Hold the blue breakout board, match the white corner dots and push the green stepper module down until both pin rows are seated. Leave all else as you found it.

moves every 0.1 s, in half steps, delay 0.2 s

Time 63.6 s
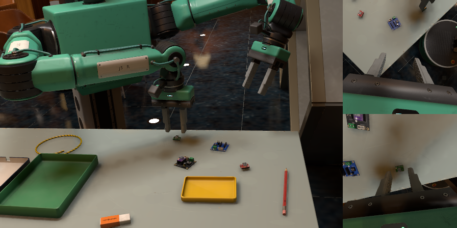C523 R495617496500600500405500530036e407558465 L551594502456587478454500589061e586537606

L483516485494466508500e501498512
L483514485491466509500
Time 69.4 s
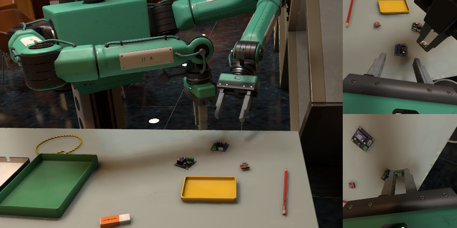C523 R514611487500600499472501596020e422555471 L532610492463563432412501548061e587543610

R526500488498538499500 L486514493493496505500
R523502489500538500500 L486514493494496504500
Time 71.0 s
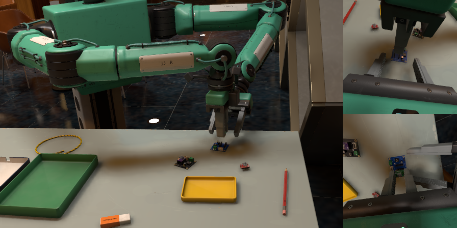C523 R527614481500600500539501592020e433557478 L528618487465550421409501541061e589562609

R497502501 L490508484500498500497
R497504501501500498500 L488512483
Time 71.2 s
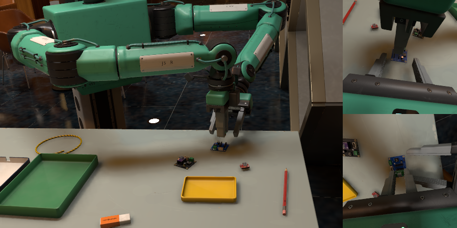C523 R527614481500600500539501592020e433557478 L528618487465550421409500541058e589562609

R497504501 L490514484e496512476
R497504501 L491514487
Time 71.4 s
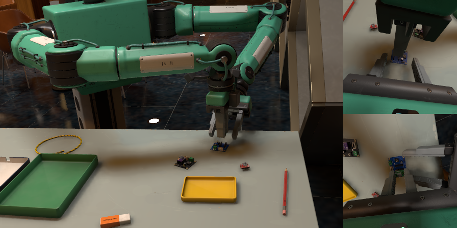C523 R527615481500600500539500592020e433557478 L527619485465550421409500540055e588564607

R497504501 L493510492
R498506499501500498500 L496508498
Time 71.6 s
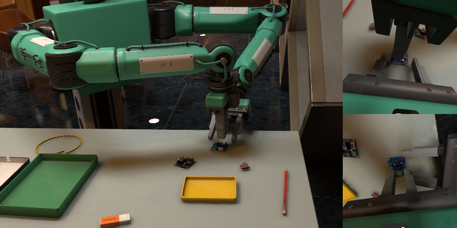C523 R527616481500600500539500592020e433558478 L526621484465550421408500540055e588566605

R497506501 L498504499499500497488
R497504501
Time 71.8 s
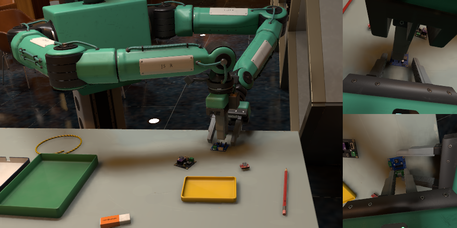C523 R527616481500600500539500592020e433558478 L525622483465550421408500540055e588567604

R498504499 L497500501500500500488
R498504499
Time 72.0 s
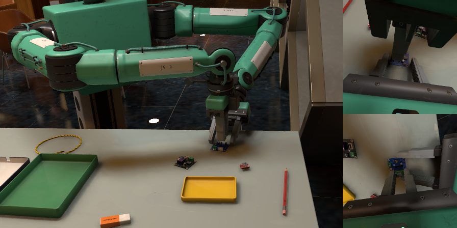C523 R527617481501600500539499592020e433559477 L526623483466550420408501540043e588567604

R497502501499502497500
R497502501
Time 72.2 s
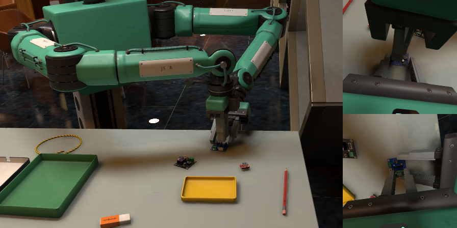C523 R527618481501600500539499592020e433559477 L526623483466550420408501540042e588568604

R497506501500500500500
R497506501
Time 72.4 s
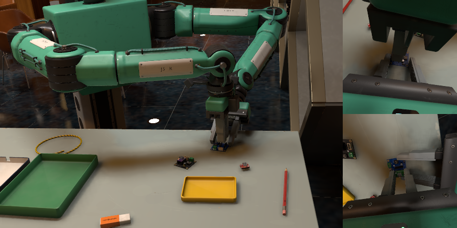C523 R527618481502600500540499592020e433559477 L526623483466550420408501540041e588568604

R497504501
hold
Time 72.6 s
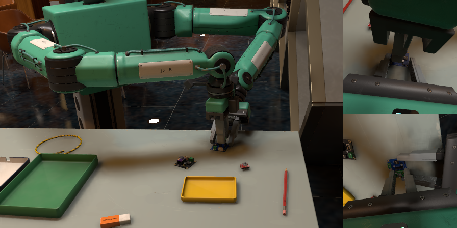C523 R527619481501600500540499592020e433560477 L526623483466550420408501540041e588568604

hold
R497502501
R497504501499502502500
R497506501
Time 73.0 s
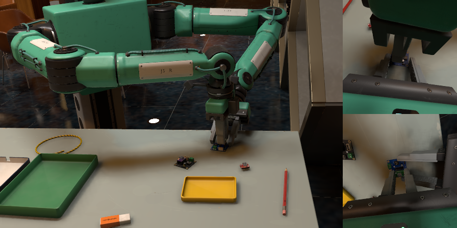C523 R527619481501600500540499592020e433560477 L526623483466550420408501540041e588568604

R497510501
R498512499
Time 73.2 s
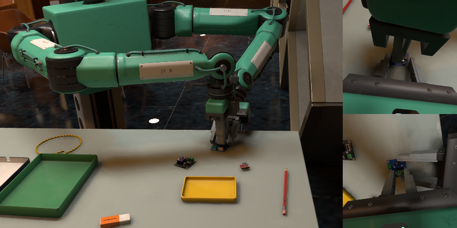C523 R527620481501600500541500591020e433560477 L526623483466550420408501540041e588568604

R498516499
R498520499
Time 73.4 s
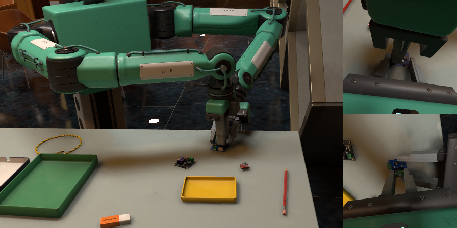C523 R527620481501600500540500591020e433560478 L526623483466550420408501540041e588568604

R498522499
R498522499
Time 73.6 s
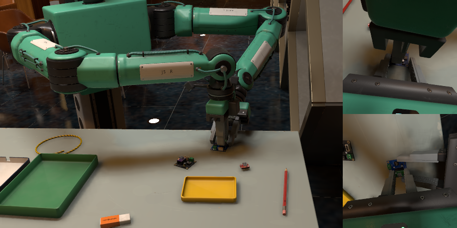C523 R527621481501600500540500591020e433561478 L526623483466550420408501540041e588568603

R498520499
hold
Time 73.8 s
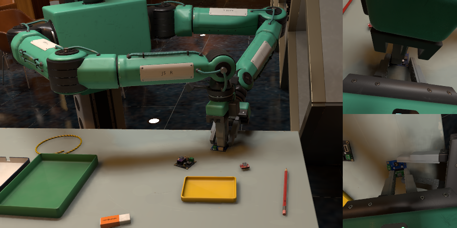C523 R527621481501600500540500591020e433561478 L526623483466550420408501540041e588568603

R498518499
R498512499
R497506501
R497502501
R497498501
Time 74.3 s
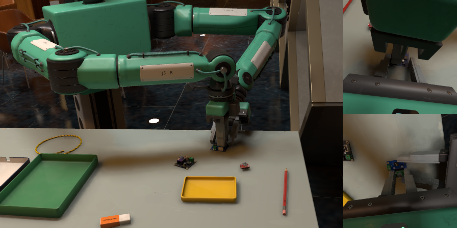C523 R527621481501600500540500591020e433562478 L526623483466550420408501540041e588568603

R497496501
hold
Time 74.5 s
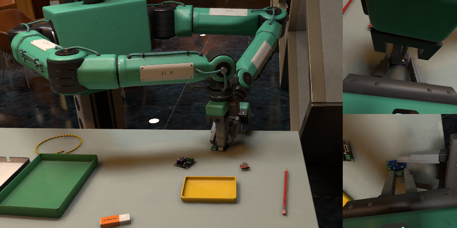C523 R527621481501600500541500591020e433561478 L526623483466550420408501540041e588568604

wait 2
R497498501
R497500501500500500510
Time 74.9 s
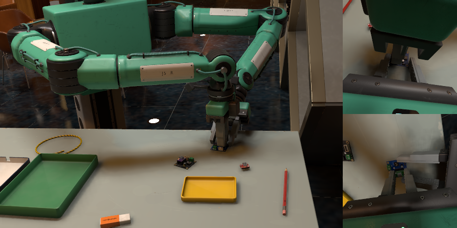C523 R527621481500600500541500591020e433561478 L526623483465550420408501540041e588568604

R497502501500500500509
hold
hold
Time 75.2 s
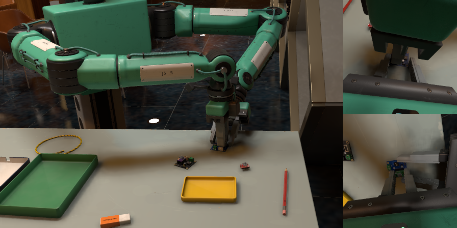C523 R527621481500600500541500591021e433561477 L526623483465550420408501540041e588568604

R497496501e505496503 L497500501500500500515
R497488501e504488502
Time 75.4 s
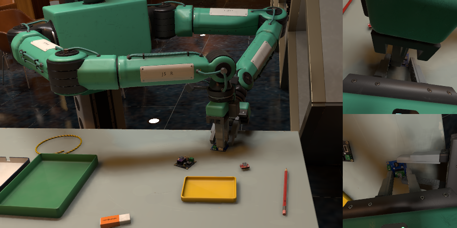C523 R527622481500600500541500591029e433562478 L526623483466550420408501540041e588568604

R498478499500500500504 L497500501500500500514
R496468498 L498494508
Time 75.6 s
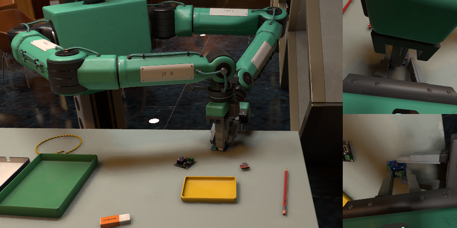C523 R527622481500600500541500591029e433561478 L526623483466550420408501540045e588568604

R495456497500500500503 L502484519501500498503
R494442495 L510470530
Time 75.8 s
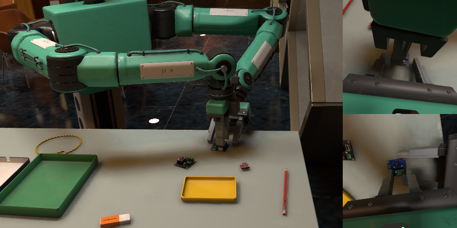C523 R527620481500600500541500591033e433559478 L526623483466550420408501540058e588568604

R492432489500500500506 L513460540500500500503
R489434486 L521448553
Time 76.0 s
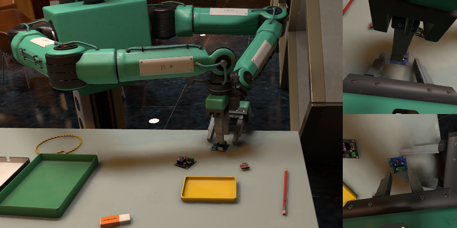C523 R527616481500600500541500591036e433557477 L526622484466550420408501540061e588567606

R490442484501500498503e498486499 L522442558e503438562
R490460488e500478500 L517454546
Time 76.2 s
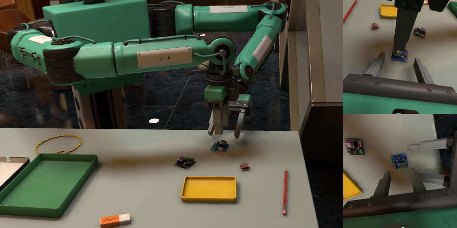C523 R526609480500600500541500591042e432554477 L528618488466550420408501540064e589563610

R493476492 L508470529
R496488496 L502488514
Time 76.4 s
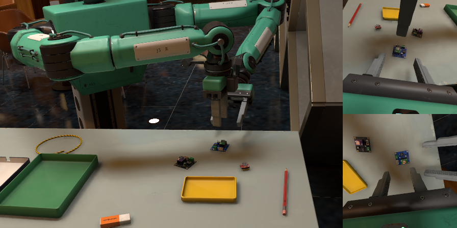C523 R525602478500600500540500591045e431552477 L531612495466550420408501540064e589557618

R498496499 L498496504
hold
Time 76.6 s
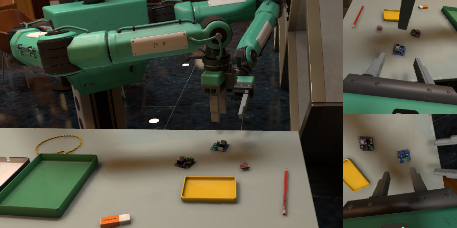C523 R524599477501600500541500591045e431549477 L532608498466550420408501540064e589554622

hold
hold
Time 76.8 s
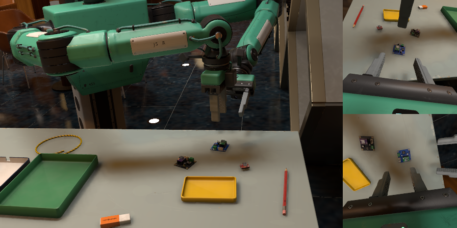C523 R525599476501600500541499591045e431549477 L533608499466550420408501540064e589553623

hold
hold
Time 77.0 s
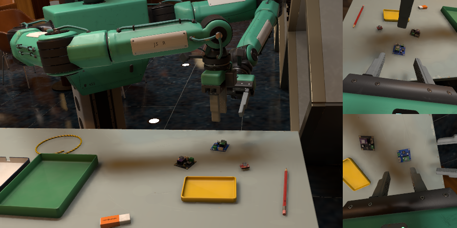C523 R525599476501600500541499591045e431549477 L533608499466550420408501540064e589553623

L497498501
hold
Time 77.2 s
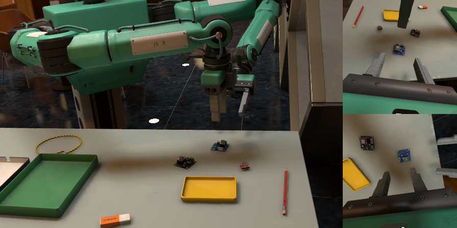C523 R525599477501600500541499591045e431549477 L533608499466550420408501540064e589553623

hold
hold
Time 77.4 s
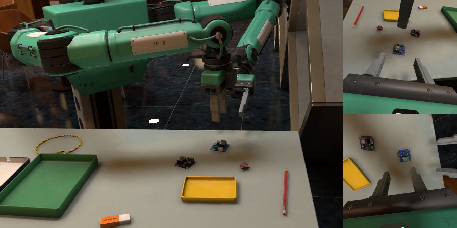C523 R525599477501600500541499591045e431549477 L533608499466550420408501540064e589553623

hold
hold
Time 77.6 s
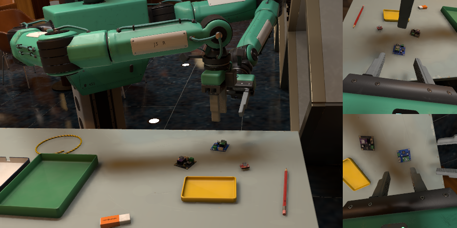C523 R525599477501600500541499591045e431549477 L533608499466550420408501540064e589553623

done
